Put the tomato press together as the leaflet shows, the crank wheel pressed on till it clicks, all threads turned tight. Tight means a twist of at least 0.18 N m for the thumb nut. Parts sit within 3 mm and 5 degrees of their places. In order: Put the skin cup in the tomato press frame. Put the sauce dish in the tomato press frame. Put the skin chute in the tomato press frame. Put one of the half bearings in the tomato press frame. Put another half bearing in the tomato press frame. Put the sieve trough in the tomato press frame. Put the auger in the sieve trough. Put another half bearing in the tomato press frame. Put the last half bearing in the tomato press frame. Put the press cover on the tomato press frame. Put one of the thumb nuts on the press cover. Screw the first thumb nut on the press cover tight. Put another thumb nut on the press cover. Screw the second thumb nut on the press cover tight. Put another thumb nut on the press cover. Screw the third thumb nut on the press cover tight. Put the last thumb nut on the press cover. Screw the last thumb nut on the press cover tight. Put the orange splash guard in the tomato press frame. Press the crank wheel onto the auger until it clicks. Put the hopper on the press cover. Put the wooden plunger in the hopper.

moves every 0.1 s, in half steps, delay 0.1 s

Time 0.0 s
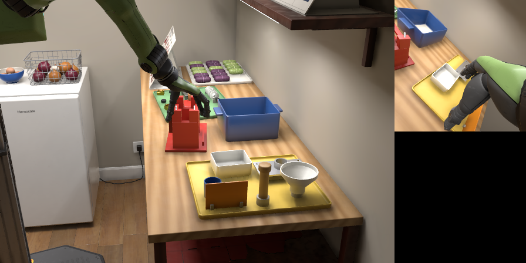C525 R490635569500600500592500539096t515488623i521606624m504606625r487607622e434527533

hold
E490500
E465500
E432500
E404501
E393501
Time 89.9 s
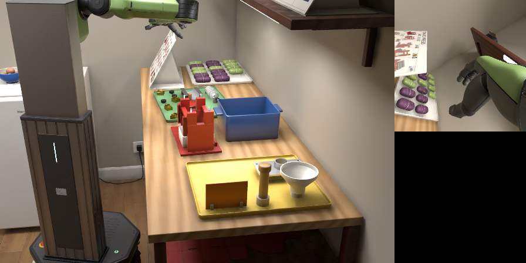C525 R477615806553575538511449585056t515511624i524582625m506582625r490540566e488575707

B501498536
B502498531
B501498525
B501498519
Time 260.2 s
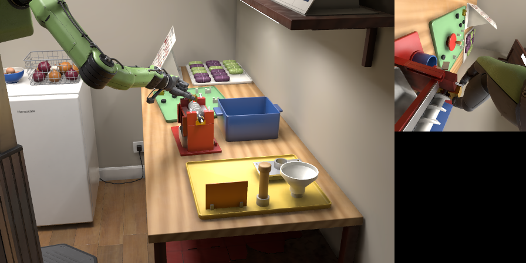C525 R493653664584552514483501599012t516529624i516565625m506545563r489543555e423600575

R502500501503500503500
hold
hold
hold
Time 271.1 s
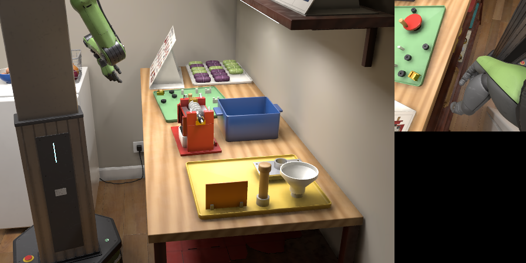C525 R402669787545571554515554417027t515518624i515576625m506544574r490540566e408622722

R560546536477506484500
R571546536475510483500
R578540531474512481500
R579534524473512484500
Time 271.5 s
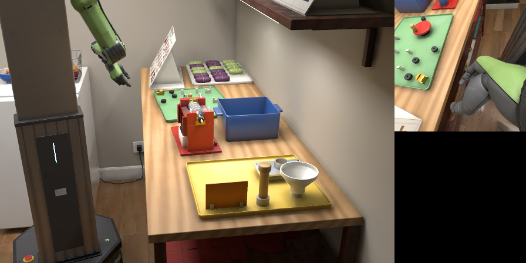C525 R416679793556573539516537408027t515518624i515576625m506544574r490540566e407622735

R578526517472514486500
R577520509473516488500
R575512501471518489500
R570506495472518491500
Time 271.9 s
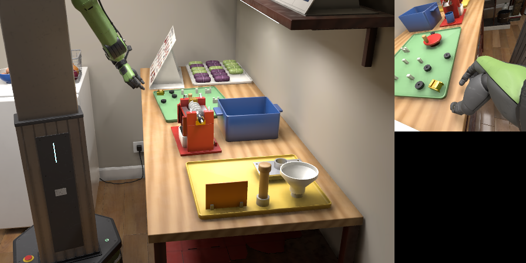C525 R433684796567572518508516402027t515518624i515576625m506544574r490540566e405620749

R564500486473518494500
R555494482476518495500
R532494488484512498500
R511496495
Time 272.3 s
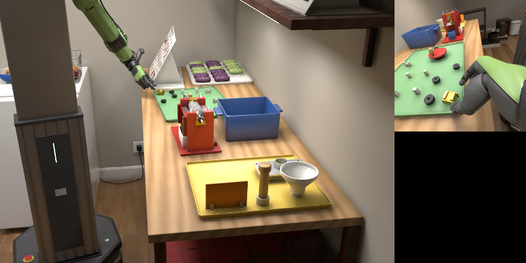C525 R446683792570571495495497400027t515518624i515576625m506544574r490540566e405616760

hold
hold
hold
hold
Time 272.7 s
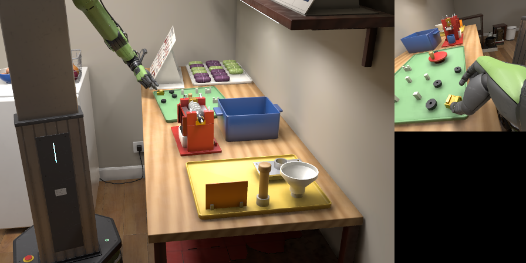C525 R446683792570571494495496400027t515518624i515576625m506544574r490540566e405616760

R500502500
hold
R499500498
hold
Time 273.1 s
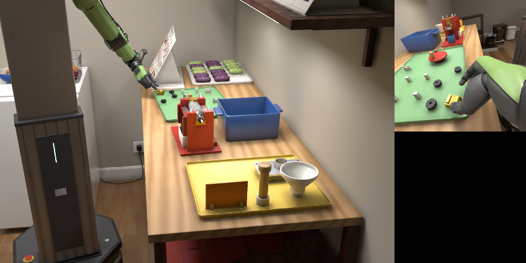C525 R446684792570571494495496400027t515518624i515576625m506544574r490540566e405616760

hold
R512506503
R523514507503502503500
R526522508504502505500
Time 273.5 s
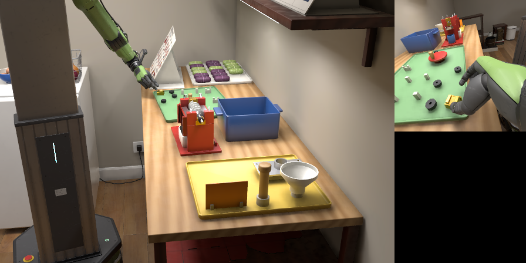C525 R449685792570571494494497400027t515518624i515576625m506544574r490540566e404615762

R519526507504500505500
R510524502504500505500
R502520499
R497512499502500504500
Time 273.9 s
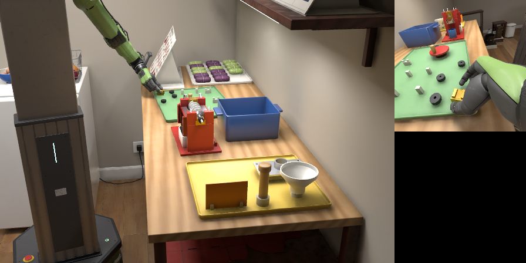C525 R451690793567574496494500400027t515518624i515576625m506544574r490540566e403614766

R498506501501500502500
hold
Rt498498501
Rt498502501i500496500
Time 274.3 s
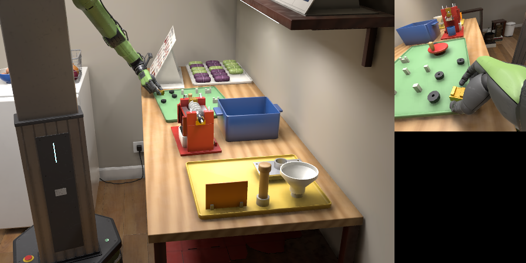C525 R451691793567574496494500400025t517520624i515576625m506544574r490540566e402614767

Rt498510500i500489500
Rt498510500i500489500
Rt499501500i500499500
Rt501506499i501494499m500500498r500500499
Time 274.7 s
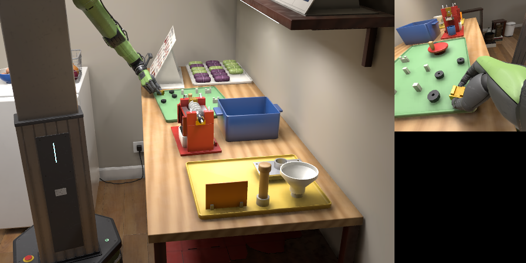C525 R451691793567574496494500400015t515526624i515568625m506544574r490540566e402614767

Rt501513496i502488496m500500497r500500497
R500496500t501519495i502482495m500500497
R500482500498500496500m500500497r500500497
R503466501497500493500t502517495m500500497r500500497
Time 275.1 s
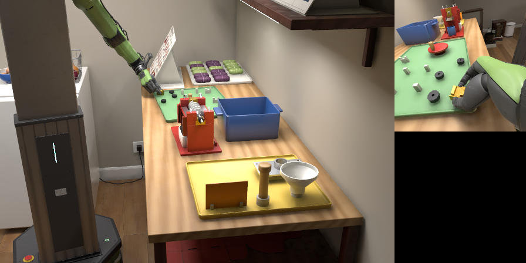C525 R451689793568574496494499400011t515529624i515566625m506544571r490541563e403614766

R512458497502504486500m500500497
R520456495510508478500m500500497r500500497
R527462492516510473500m500500497r500501497
R532470492520512471500
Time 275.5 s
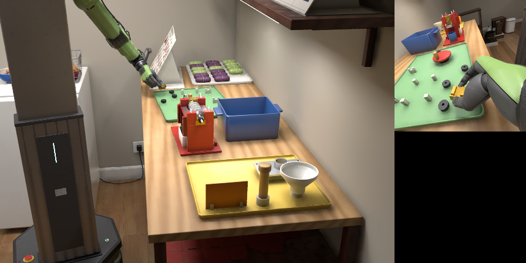C525 R455681793577564496490506401011t515529624i515566625m506544567r490541559e408614761

R533474492523512472500i503483495m500500497r500501497
R532474494523512472500
R530476493523512472500
R528474494525512473500m500501498r500501499
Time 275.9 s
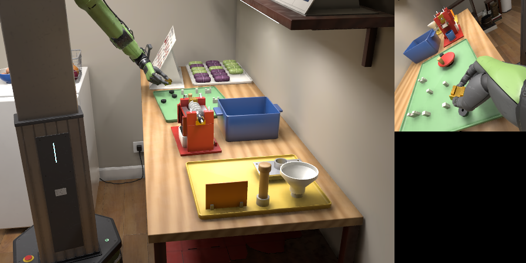C525 R463674791589545498484528405011t515529624i516566625m507544565r490542556e413613757

R526474495525512473500
R525474493525512473500
R525474493525510473500
R524474494526510475500
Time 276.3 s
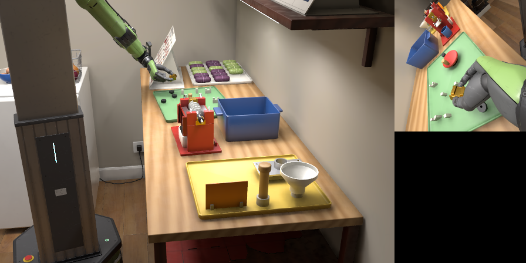C525 R468669790595530497483546413011t515529624i516566625m506545563r490543556e417611754

R522474495526510475500
R522474495526510475500
R519474494527510477500
R519474494527510477500
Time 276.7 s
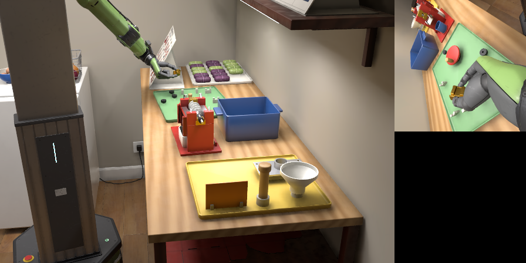C525 R474662788599511494488566426011t515530624i516566625m506545563r490543556e422609751

R518474496529508476500
R517474494529508476500
R515474495530508478500
R514476496530506478500
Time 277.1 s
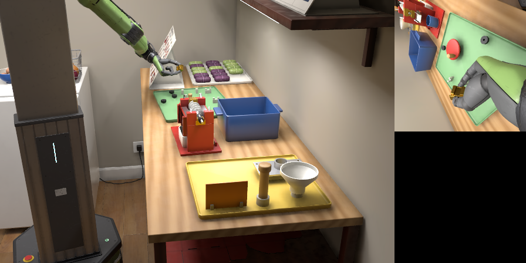C525 R477656787599496489497582443011t515530624i516566625m506545563r490543556e426606748

R512476497530506480500
R512476497532506479500
R509478496532506479500
R509478496531506482500
